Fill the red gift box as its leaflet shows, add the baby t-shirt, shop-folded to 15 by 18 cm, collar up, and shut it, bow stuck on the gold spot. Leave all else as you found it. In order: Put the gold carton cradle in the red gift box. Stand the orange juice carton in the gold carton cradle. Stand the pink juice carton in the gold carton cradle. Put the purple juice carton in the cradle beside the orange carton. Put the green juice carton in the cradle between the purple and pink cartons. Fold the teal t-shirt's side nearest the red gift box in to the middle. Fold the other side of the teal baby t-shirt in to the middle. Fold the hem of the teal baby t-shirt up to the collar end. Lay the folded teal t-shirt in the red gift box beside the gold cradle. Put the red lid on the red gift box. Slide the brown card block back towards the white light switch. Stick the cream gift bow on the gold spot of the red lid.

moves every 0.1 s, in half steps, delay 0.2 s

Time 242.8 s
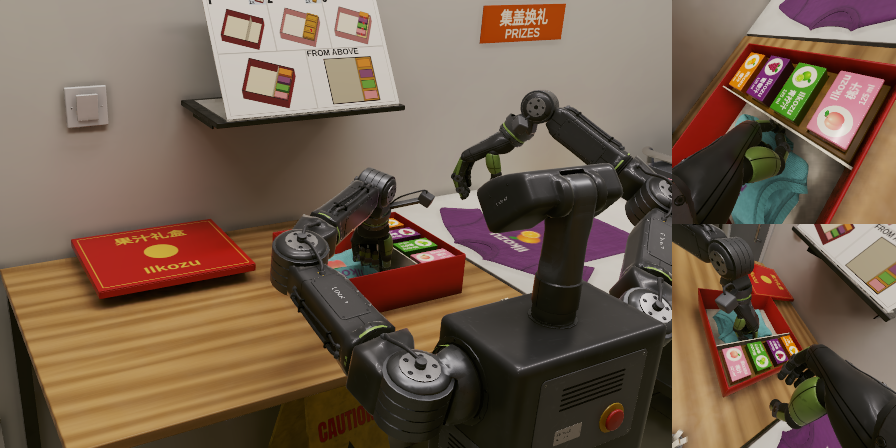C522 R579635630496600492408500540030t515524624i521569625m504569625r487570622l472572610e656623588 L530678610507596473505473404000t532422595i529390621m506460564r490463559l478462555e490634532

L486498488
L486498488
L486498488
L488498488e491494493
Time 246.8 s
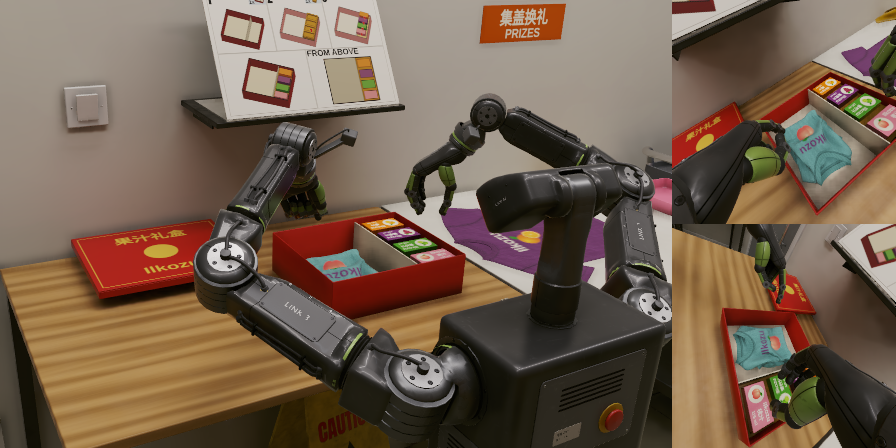C522 R551638612505600493404507529031t515524624i521570625m504570625r487570622l472572610e638618591 L495642591534594502529491405000t532422595i529390621m506460564r490463559l478462555e463627500

R447510465501494496500e450490501 L463502481509488489500
R447512467501494496500e450494501 L461502481511490488500
R445512467501492496500e447492497 L461502481511490488500
R445514465501492496500 L461504479509490489500
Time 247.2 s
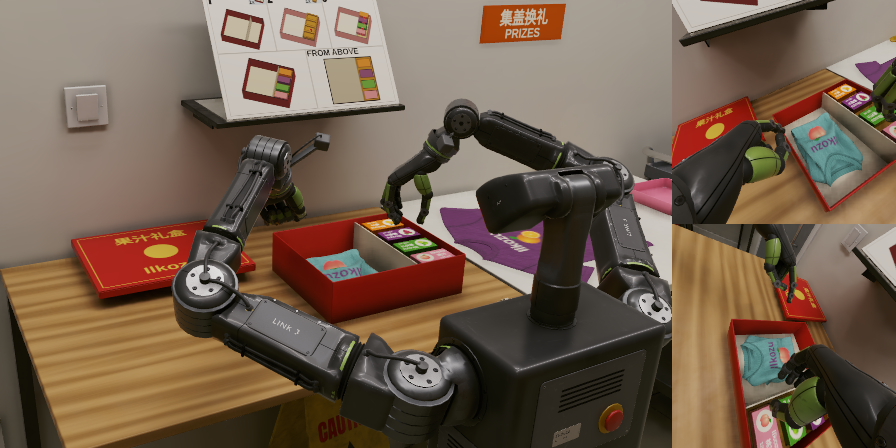C522 R540640606509599494404510525031t515524624i521570625m504570625r487570622l472572610e631616591 L488643588540591510536495407000t532422595i529390621m506460564r490463559l478462555e459630494

R447512465501494496500 L463502479509490489500
R447512467501494496500 L463504481511490488500
R449512469501494496500 L465504483511490490500e488516459
R458510474502494498500 L472502486507492491500
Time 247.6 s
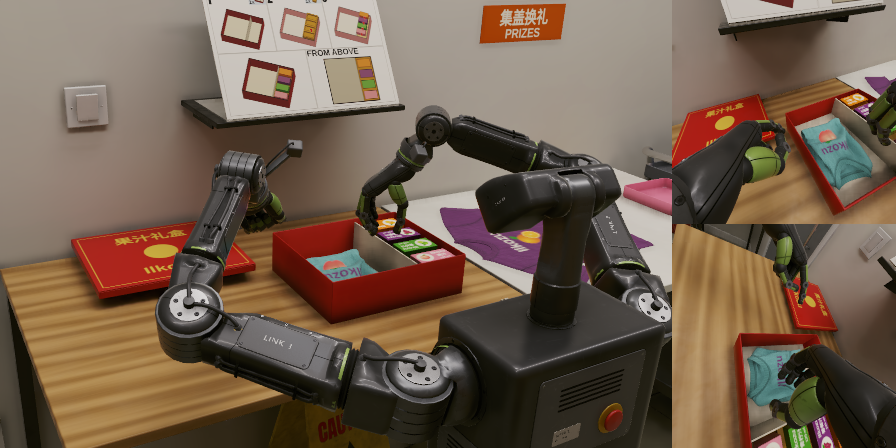C522 R527644598514599496403514519031t515524624i521570625m504570625r487570622l472572610e616614590 L478644583548585521543498410000t532422595i529390621m506460564r490463559l478462555e454637483

R471506480502496500500 L482500488505494493500
R486502490 L493500495
R500500498500500500500
R504498499 L502496500
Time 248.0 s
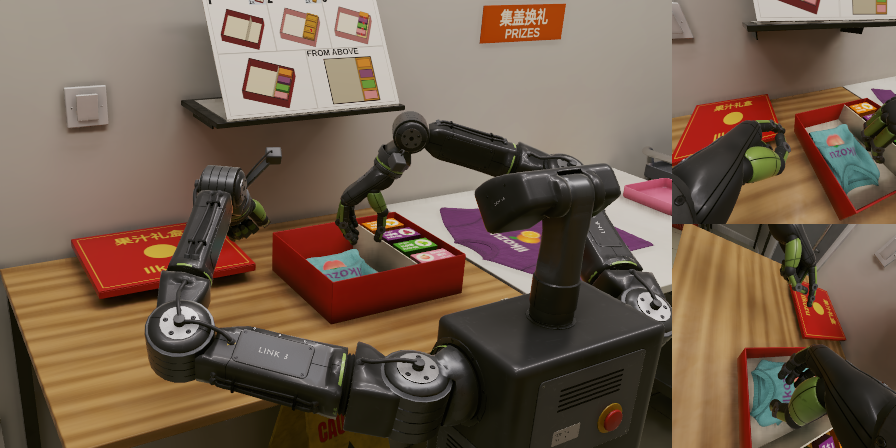C522 R520646594515599497403515516031t515524624i521570625m504570625r487570622l472572610e609614588 L473645581551582527547500412000t532422595i529390621m506460564r490463559l478462555e453638478

hold
hold
Rt515504501i501511501m500505502r500501500
Rt540525493i502535497m500523504r500512502l499504500
Rt550545477i504560482m500556496r498535500l495515498
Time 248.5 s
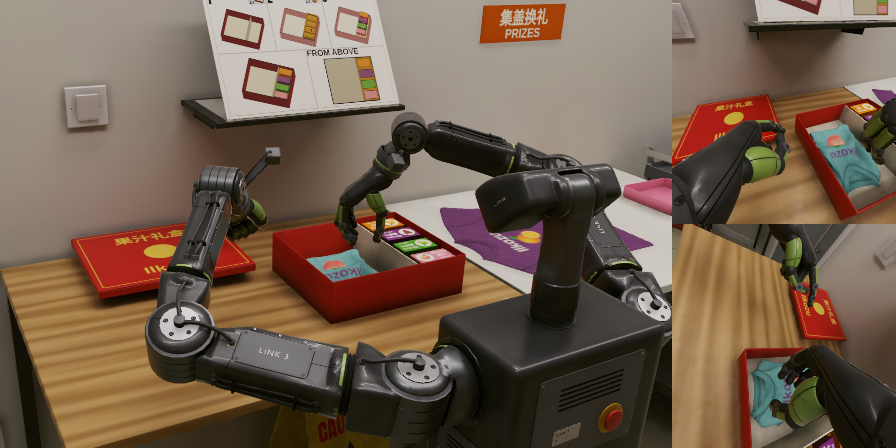C522 R519646594515599497403516516031t515524624i521570625m504570625r487570622l472572610e609614588 L473645581551582527547500412000t532422595i529390621m506460564r490463559l478462555e453638477

Rt536560461i505557474m501569482r496561486l490537488
Rt503560455i503537476m501555476r496558476l490542480
Rt487540469i502515487m501525484r498534481l493532480
Rt490517487m500510491r499512490l498510492
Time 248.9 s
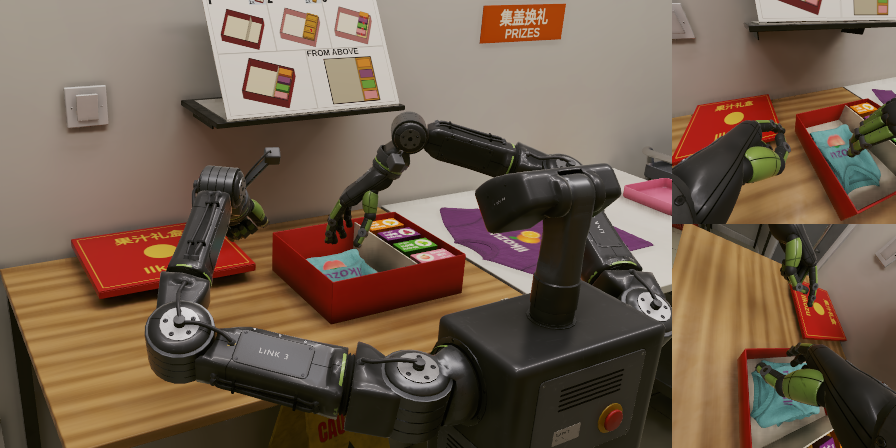C522 R519646594515599497403516516046t568564605i525626612m504623624r485606622l467589607e609614588 L473645581551582527547500412000t532422595i529390621m506460564r490463559l478462555e453638477

Rt495502501i501498503m500496503r500504496l500503497
Rt497491511i502491509m500449520r501478514l501491507
Rt489485516i502478517m501401500r505423512l506458515
Rt479480515i502474517m501403458r507399475l514424493
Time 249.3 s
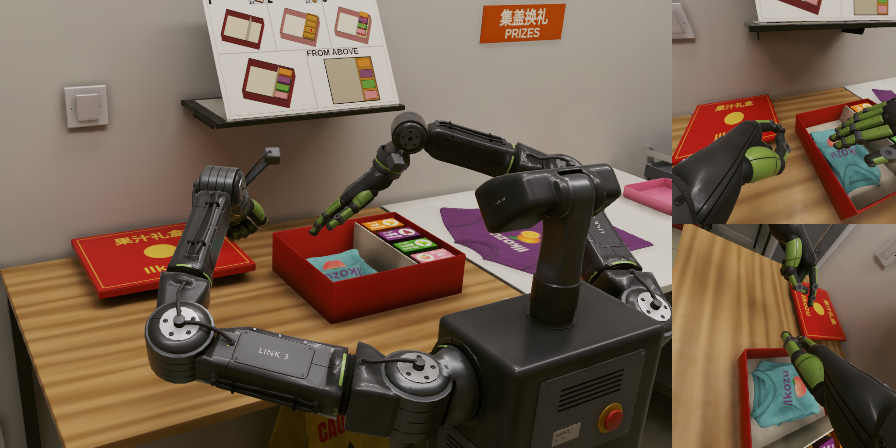C522 R519646594515599497403516516029t559602576i527641600m504649607r483641602l461618591e609614588 L473644581551582527547500412000t532422595i529390621m506460564r490463559l478462555e453638477

Rt479484508m500442442r506425441l515431460
Rt485492502i500489506l516464451
Rt494496500
Rt499498501m500500493l500500492
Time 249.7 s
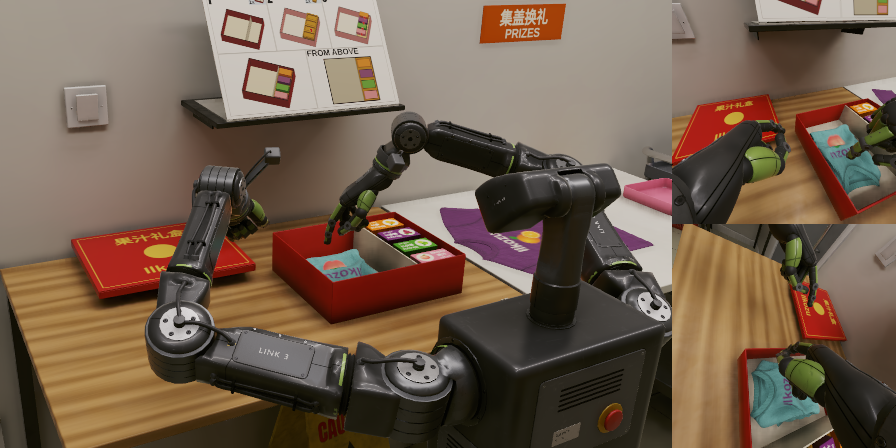C522 R520646594515599497403516516000t539583594i529615619m505541581r490539585l473543586e609614588 L473645581551582527547500412000t532422595i529390621m506460564r490463559l478462555e453638478

R502500500t500498502m500501495r500501498l500501497
R497512496501500504500t500499501i500499500
R493528493501500508500t500499500
R491546491501500510500e512518511
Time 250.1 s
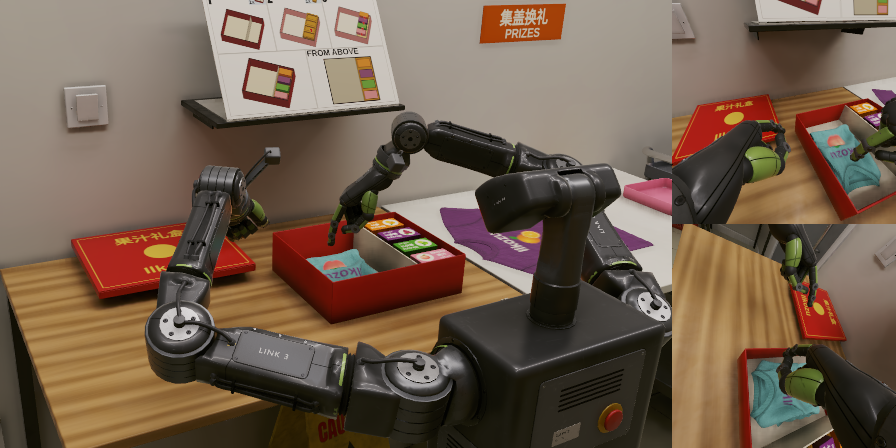C522 R519646594515599497403516516000t533579594i529611621m505539565r490537559l478537556e609614588 L473645581551582527547500412000t532422595i529390621m506460564r490463559l478462555e453638478

R491556493501500510500e512520512
R493562493501500510500
R497564492501500510500
R499566494
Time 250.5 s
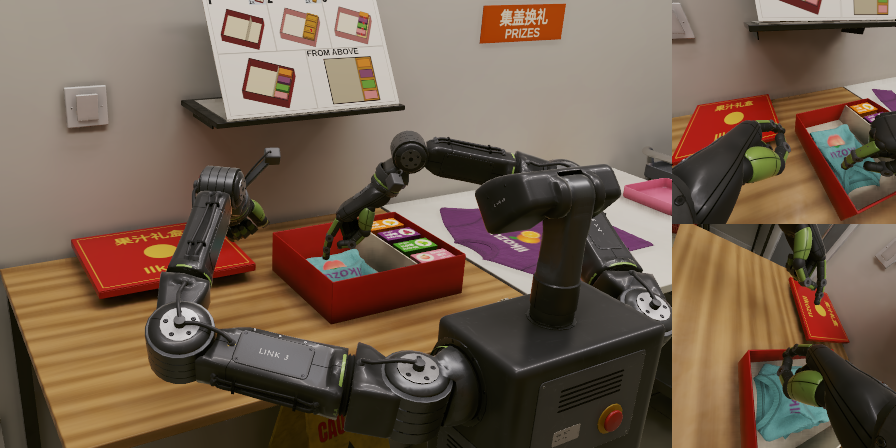C522 R517655593509600498402510517000t533578594i529610621m505540564r490538559l478538555e611618590 L473645581551582527547500412000t532422595i529390621m506460564r490463559l478462555e453638478

R499562496
R500556498
R502546498e501514504
R502536500
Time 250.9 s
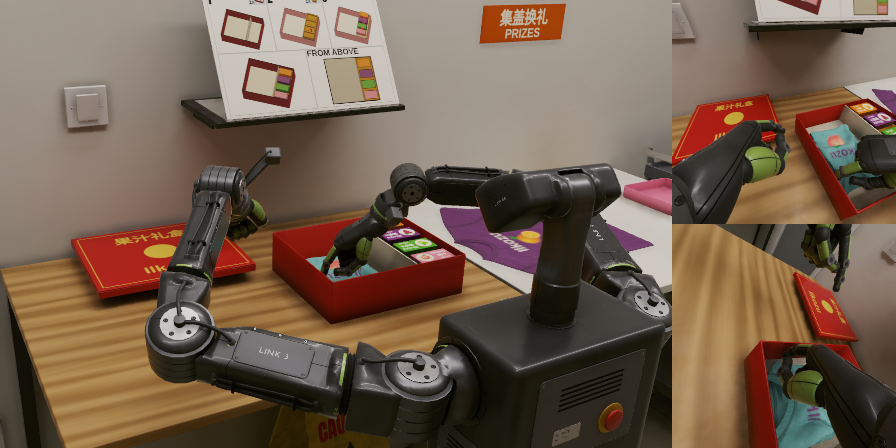C522 R515671592505600499402505517000t533578594i529610621m505540564r490538559l478538555e613626594 L473645581551582527547500412000t532422595i529390621m506460564r490463559l478462555e453638477

R502524500
R502518498
R502512498
R504504499
